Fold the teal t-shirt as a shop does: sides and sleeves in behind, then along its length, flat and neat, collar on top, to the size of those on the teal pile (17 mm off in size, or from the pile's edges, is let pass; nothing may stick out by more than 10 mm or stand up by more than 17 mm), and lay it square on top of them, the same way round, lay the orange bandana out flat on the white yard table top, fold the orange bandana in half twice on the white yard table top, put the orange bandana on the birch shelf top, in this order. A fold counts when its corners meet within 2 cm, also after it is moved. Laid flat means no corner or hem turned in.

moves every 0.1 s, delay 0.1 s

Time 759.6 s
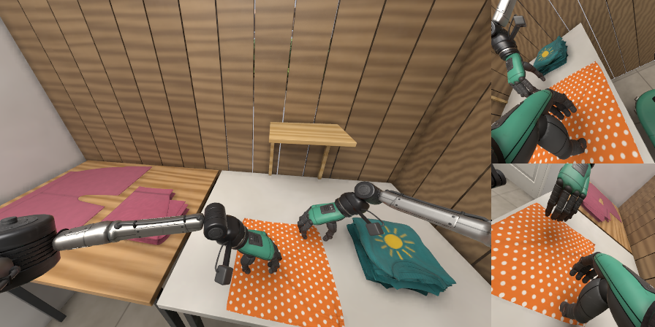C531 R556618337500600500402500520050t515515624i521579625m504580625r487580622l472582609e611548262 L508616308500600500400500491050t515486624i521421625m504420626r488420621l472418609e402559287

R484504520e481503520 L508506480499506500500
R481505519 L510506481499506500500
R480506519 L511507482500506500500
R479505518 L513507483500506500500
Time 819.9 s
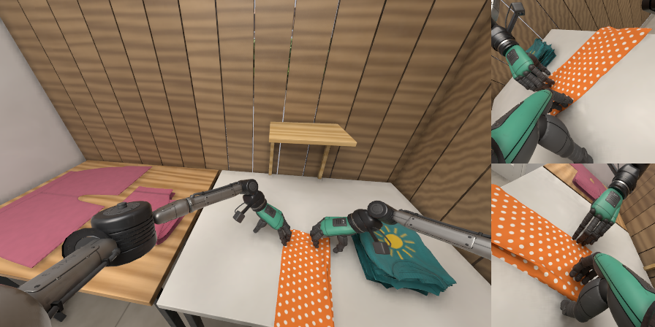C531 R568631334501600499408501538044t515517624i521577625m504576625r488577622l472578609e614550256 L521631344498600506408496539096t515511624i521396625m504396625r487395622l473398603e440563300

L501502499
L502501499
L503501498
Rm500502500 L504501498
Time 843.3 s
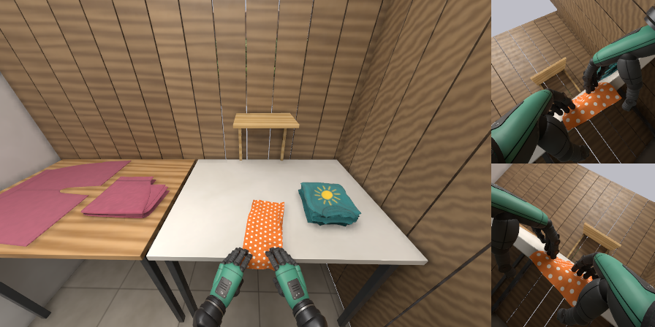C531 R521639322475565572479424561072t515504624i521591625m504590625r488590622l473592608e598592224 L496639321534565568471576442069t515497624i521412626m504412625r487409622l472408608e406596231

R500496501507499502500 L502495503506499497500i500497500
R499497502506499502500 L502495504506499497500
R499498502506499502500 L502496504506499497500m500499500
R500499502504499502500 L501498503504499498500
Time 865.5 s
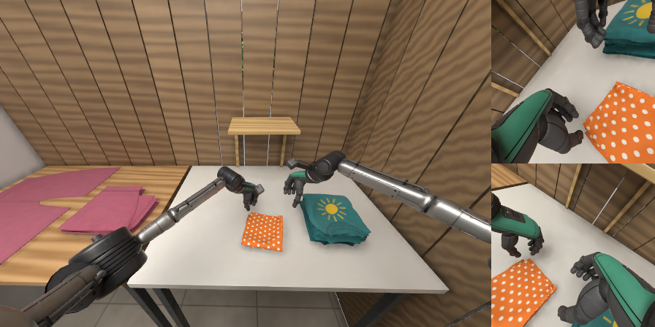C531 R541601365480597488488510599063t515508624i521586625m504586625r487586622l472589609e597549275 L503621374503600495448497415023t515472624i521434626m504433626r487433621l472430609e433575292

R504496486505506494500 L500511497504502500500t500501500
R504496486505506494500 L500511497503502500500
R503497487504505494500 L499509498502502500500
R502498489504504495500 L500507498502502500500
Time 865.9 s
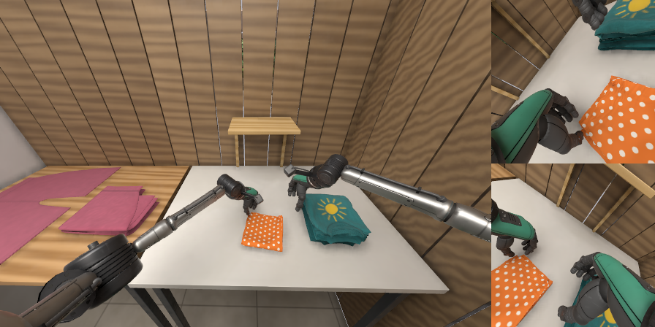C531 R543600359488599496497504600063t515508624i521586625m504586625r487586622l472589609e603548271 L503626372502600500445501416025t515473624i521433626m504433626r487433621l472430609e431578290

R501499491503503496500 L500506499502501500500
R501499494502503498500 L500505499
L499502500501500500500
hold
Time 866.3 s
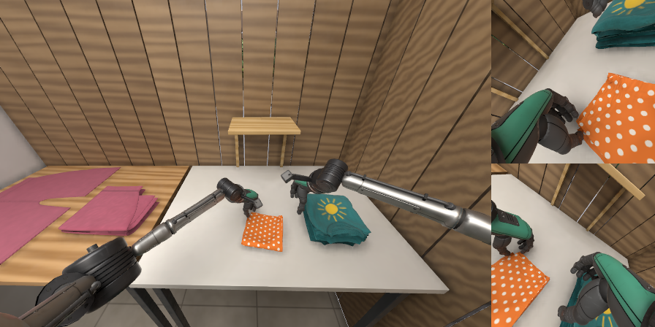C531 R544599356493600501502500600063t515508624i521586625m504586625r487586622l472589609e605547269 L503628372502600502444503417025t515473624i521433626m504433626r487433621l472430609e430579289

R500499499 L500499500
hold
hold
L500500500t500502500i500499500m500498500r500498500l500499500
L500502500
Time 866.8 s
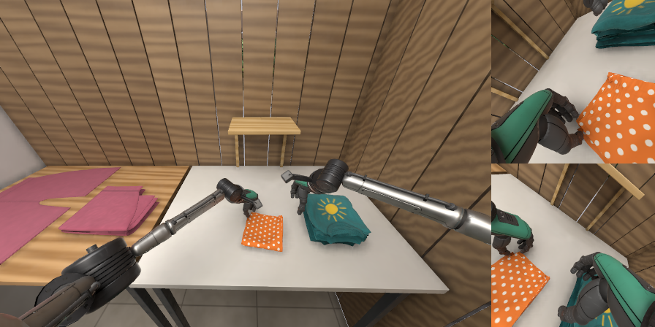C531 R544599356492600500502500600063t515508624i521586625m504586625r487586622l472589609e605547268 L502628372502600502444503417025t515473624i521433626m504433626r487433621l472430609e430579289

L500503500i500499500m500499500r500499500
L500504500
L500504500
L500505500
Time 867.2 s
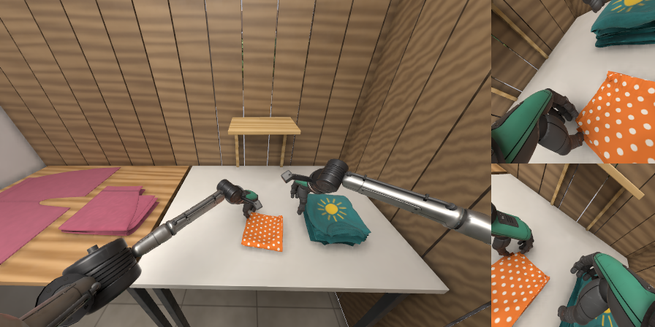C531 R544599356492600500502500600063t515508624i521586625m504586625r487586622l472589609e605547268 L502630372502600502444503417028t515475624i521432626m504432626r487431621l472430609e430579289

L500505500
L500504500
R500500500 L500503500
L500503500
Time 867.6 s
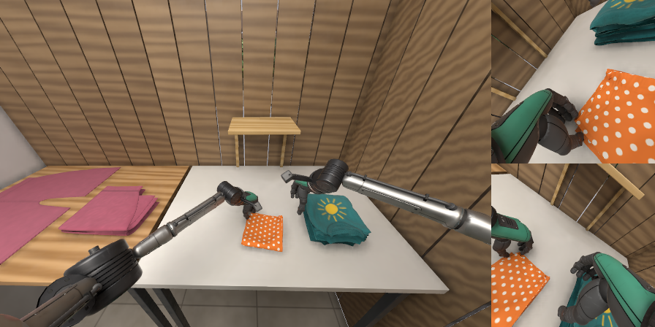C531 R544599356492600500502500600063t515508624i521586625m504586625r487586622l472589609e605547268 L502631373502600502444503417028t515475624i521432626m504432626r487431621l472430609e431580288

hold
hold
hold
Lt501498501i500504500m500503500r500503500l501503500
Lt501495500i500505500m500505500r500505500l501505500
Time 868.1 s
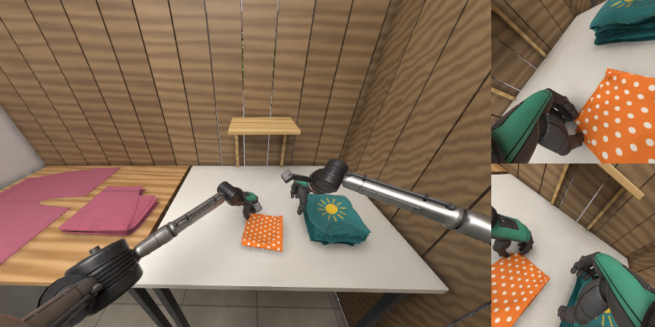C531 R544599356492600500502500600063t515508624i521586625m504586625r487586622l472589609e605547268 L502632373502600502444503417028t514475624i521432626m504432626r487431621l472430609e431580289

hold
Lt501492498i500504499m500502499r500506500l500506500
Lt502480494i499510497m500505498r500506500l500506500
Lt503473490i499514495m500507497
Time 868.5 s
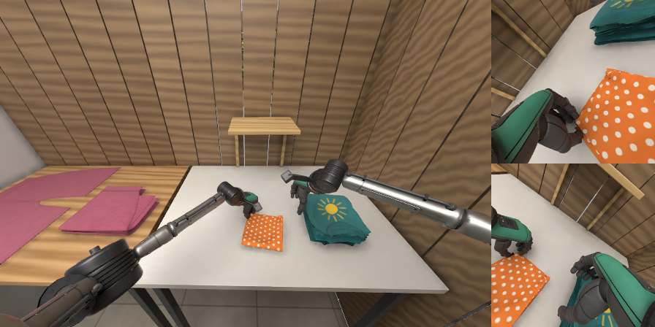C531 R544599356492600500502500600063t515508624i521586625m504586625r487586622l472589609e605547268 L502632373502600502444503417017t515469624i521438625m504437625r487438622l473436609e431580289

Lt502482493i500510496m500505498
Lt501494498i500505499m500502500r500502500l500502500
Lt500499500i500503499r500502500l500502500
Lt499502501i500502500m500499501r500502500l500502500
Lt499503502i500501500m500499501r500503500l500502500
Lt499505502i500500501l500502500
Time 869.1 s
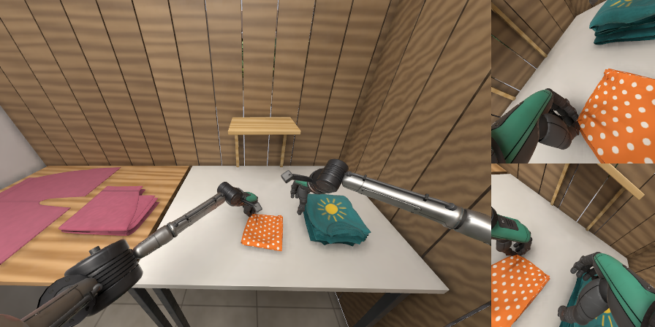C531 R544599356492600500502500600063t515508624i521586625m504586625r487586622l472589609e605547268 L502632373502600502444503417001t516458621i521444624m504442624r487444622l473442609e431580288

Lt500505502
Lr500501500l500501500
Lt500504501r500501500l500501500
hold
Lt500503501i500499500
Lt500504502i500497501m500498501r500497500l500497500
Lt500506502i500494501m500496501r500492500l500492500
Lt500507501i500493500m500495500r500491500l499490500
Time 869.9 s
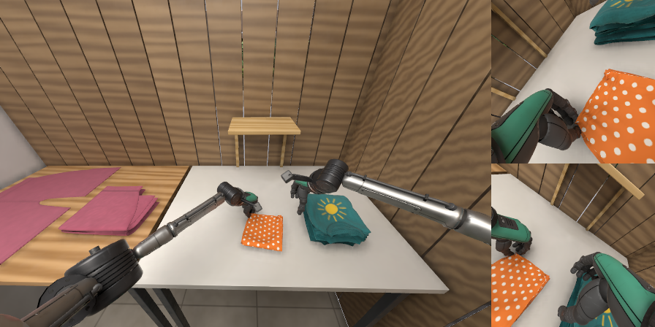C531 R544599356492600500502500600063t515508624i521586625m504586625r487586622l472589609e605547268 L502632373502600502444503417006t515463623i521443625m504441625r487446622l472444609e431580288

Lt500508501i500495500m500496500r500492500l500492500
Lt500508501m500498500
hold
Lt499506501
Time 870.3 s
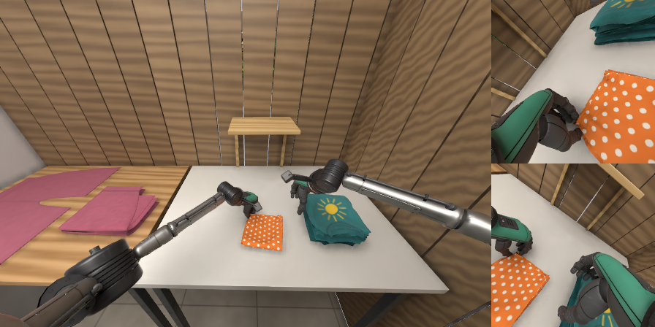C531 R544599356492600500502500600063t515508624i521586625m504586625r487586622l472589609e605547268 L502632373502600502444503417017t515468624i521436625m504436625r487436621l472433609e431580289

Lt499506501
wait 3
L499501499
L499500499
L499499500
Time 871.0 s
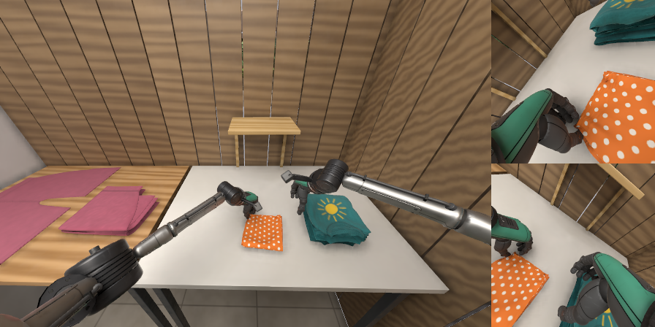C531 R544599356492600500502500600063t515508624i521586625m504586625r487586622l472589609e605547268 L502632373502600502444503417021t515472624i521436625m504436625r487435621l472433609e431580289

L499497500t500502500
L497494500t501501500
L495491500t501498500
L493489502t501497500
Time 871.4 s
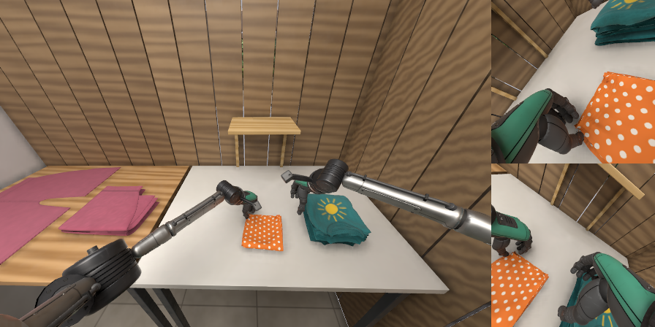C531 R544599356492600500502500600063t515508624i521586625m504586625r487586622l472589609e605547268 L502630372502600502444503417024t515474625i521436625m504436625r487435621l472433609e430580288

L491486504t500497500
L490484506
L489483508
L488484509
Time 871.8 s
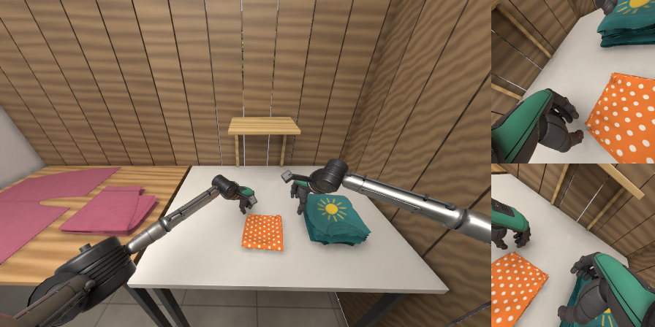C531 R544599356492600500502500600063t515508624i521586625m504586625r487586622l472589609e605547268 L498625374502600502444503417020t515471625i521436625m504436625r487435621l472433609e428578289

L487485509
L488486509
L489488509
L491492507
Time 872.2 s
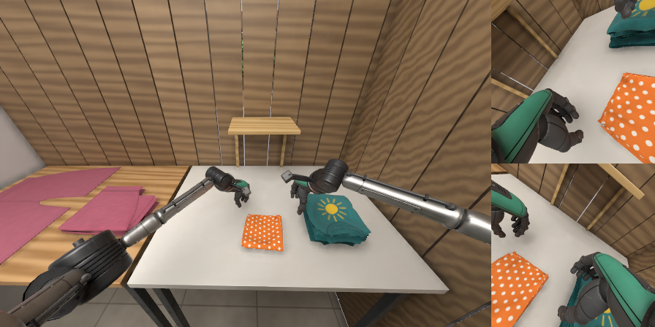C531 R544599356492600500502500600063t515508624i521586625m504586625r487586622l472589609e605547268 L493619378502600502444503417020t515471625i521436625m504436625r487435621l472433609e426575290

L493494505
L496496503
hold
hold
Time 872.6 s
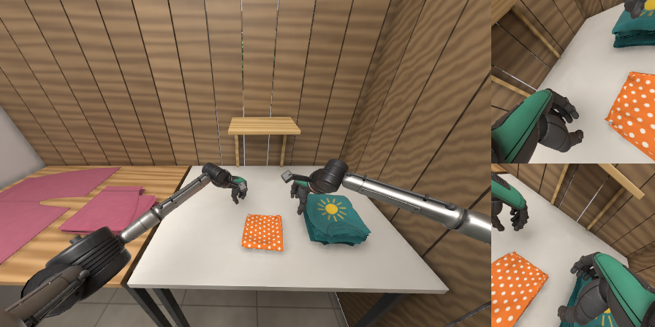C531 R544599356492600500502500600063t515508624i521586625m504586625r487586622l472589609e605547268 L491617380502600502444503417020t515471625i521436625m504436625r487435621l472433609e425574291

L500500500
hold
R498500500500500499500 L499500499t500505500i500494500m500495500r500495500l500495500
R495500500 L496499498500501500500t500511500i500489500m500489500r500489500l500489500
R491500500e495497506 L493497497501501500500t500515500i500484500m500484500r500485500l500486500
R488500500500501500500 L490496496501502499500t500516500i500484500m500484500r500484500l500484500
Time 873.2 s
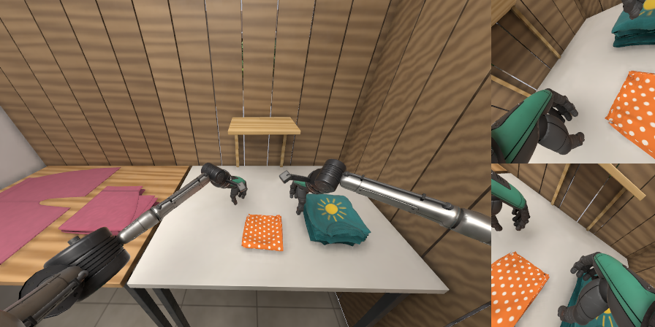C531 R543600356493600500502500600063t515508624i521586625m504586625r487586622l472589609e604548269 L490617379502600503443503418035t515478625i521428625m504428625r487427622l472425609e424574291

R485501500500501499500 L487496494502502498500
R482502500500502499500 L484495493502503498500
R478504500 L483495491502503498500
R476505500501502499500 L481493489502503498500
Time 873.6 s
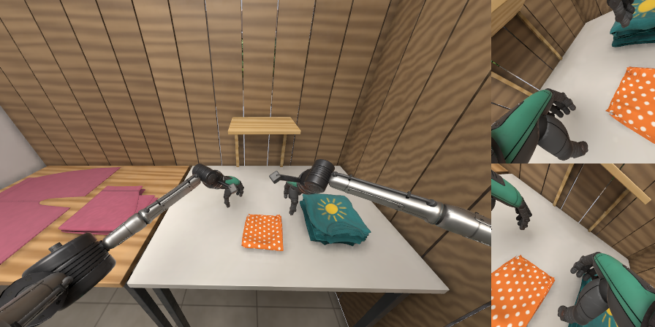C531 R537600356494600500504500600063t515508624i521586625m504586625r487586622l472589609e601547272 L485614377504600505441507420061t515491625i521415625m504415625r487414622l472412609e419574288

R476507499501502498500 L480494487502504498500
R476507499501502498500 L480494487503504498500e474496486
R477509500500502499500 L481495487503504498500
R479510500500502499500 L482496485502504498500
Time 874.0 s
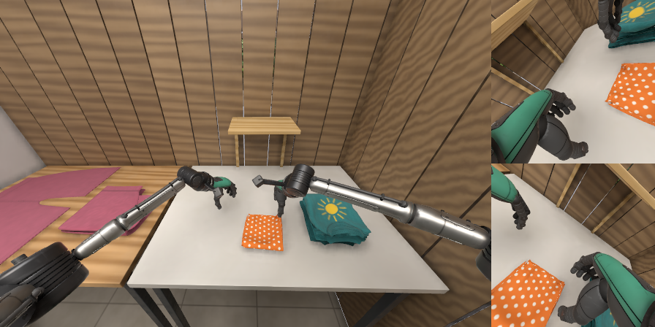C531 R527603356496600501507499600063t515508624i521586625m504586625r487586622l472589609e595549276 L477612372507599509437512423062t515492625i521415625m504415625r487414622l472412609e409574283

R480511500500502499500 L483495485502504497500
R481511500501502499500e483503509 L484496484502504497500
R482511500501502499500 L485497484503505497500
R483512500501502499500 L487498483503505497500
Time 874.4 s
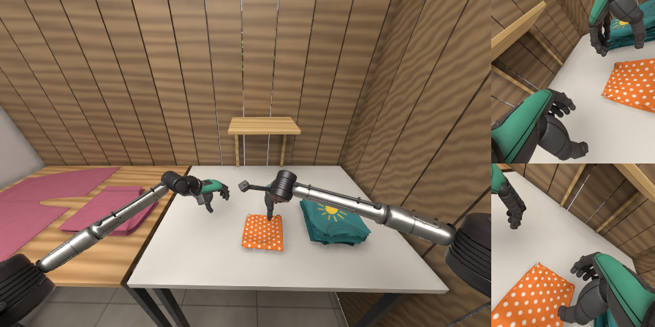C531 R519608357497600502510498600063t515508624i521586625m504586625r487586622l472589609e588552280 L470611366511599512433517427062t515492625i521415625m504415625r487414622l472412609e400572276

R484514499500502499500 L487498482502506497500
R484516499 L488498481502506497500
R485518499501501499500 L488498481503506496500
R485522499501501499500 L488499479503506496500
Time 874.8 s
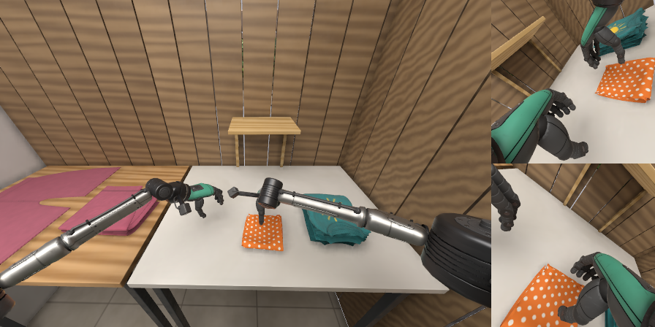C531 R512614356499600502512498599063t515508624i521586625m504586625r487586622l472589609e581554282 L465610359516597516429523434062t515492625i521415625m504415625r487414622l472412609e392570269

R487523500 L489499478502506496500
R490522500500501499500 L490499478502506497500
R494521500 L491499479502505497500
R497519499500501500500e493506500 L493499480502505497500
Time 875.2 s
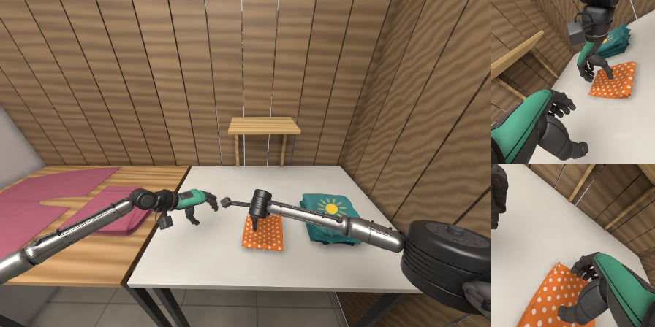C531 R508623356500600502513498599063t515508624i521586625m504586625r487586622l472589609e575559283 L461609350522596518425529441062t515492625i521415625m504415625r487414622l472412609e385565261

R500517499e496504499 L494500482502505497500
R500514500 L496500485502504497500
R500512500 L497500488501503498500
R500509500 L498500490500502499500
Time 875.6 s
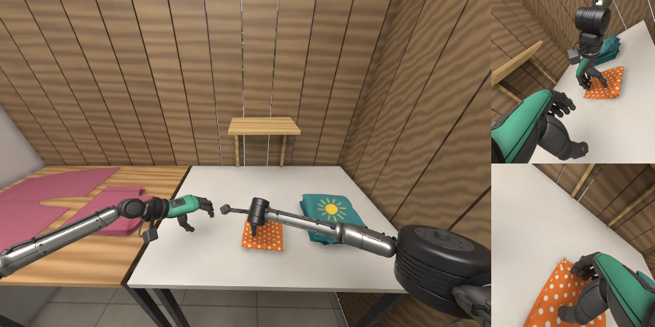C531 R507630357500600502514498599063t515508624i521586625m504586625r487586622l472589609e572561283 L459609344527594519423534446062t515492625i521415625m504415625r487414622l472412609e380560255

R500505500 L498500494500501499500
R500502500 L499500497
hold
hold
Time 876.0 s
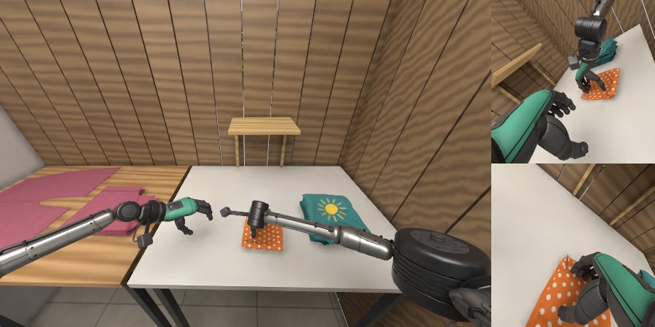C531 R507632356500600502514498599063t515508624i521586625m504586625r487586622l472589609e571563283 L458610342529594519422534447062t515492625i521415625m504415625r487414622l472412609e378557253

hold
R501501500t500499500
R500502500
R500502498501499500500
R500502496501497500500
R500502494500494500500
R500502492500492500500
